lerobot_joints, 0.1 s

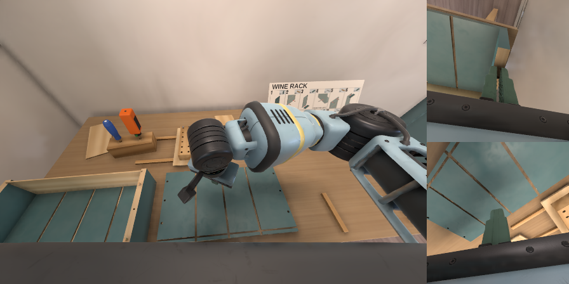R joints 107 13 -87 118 76 -100 128, 370 -7 166, 15 -7 -99, 42 91 0, 0. L joints 90 128 -92 109 102 -54 -18, 181 665 134, 18 2 -98, -9 100 0, 6. Torso joints 420. Base. Head 0 50. Camera 183 -1 564, 64 0 -77, 0 -100 0
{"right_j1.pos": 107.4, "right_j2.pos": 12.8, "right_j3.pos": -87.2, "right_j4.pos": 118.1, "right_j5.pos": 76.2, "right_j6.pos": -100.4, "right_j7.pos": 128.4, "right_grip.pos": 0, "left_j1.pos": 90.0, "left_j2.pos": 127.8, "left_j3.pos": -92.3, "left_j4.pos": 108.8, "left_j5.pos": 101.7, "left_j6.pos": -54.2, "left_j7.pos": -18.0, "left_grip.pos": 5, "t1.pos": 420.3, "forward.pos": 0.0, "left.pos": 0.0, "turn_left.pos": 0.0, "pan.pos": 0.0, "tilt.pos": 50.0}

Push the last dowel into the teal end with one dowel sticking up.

{"right_j1.pos": 107.5, "right_j2.pos": 13.0, "right_j3.pos": -87.2, "right_j4.pos": 118.3, "right_j5.pos": 76.2, "right_j6.pos": -100.4, "right_j7.pos": 128.5, "right_grip.pos": 0, "left_j1.pos": 89.7, "left_j2.pos": 128.4, "left_j3.pos": -91.3, "left_j4.pos": 109.2, "left_j5.pos": 101.9, "left_j6.pos": -54.8, "left_j7.pos": -18.0, "left_grip.pos": 0, "t1.pos": 420.4, "forward.pos": 0.1, "left.pos": 0.1, "turn_left.pos": 0.0, "pan.pos": 0.1, "tilt.pos": 50.0}
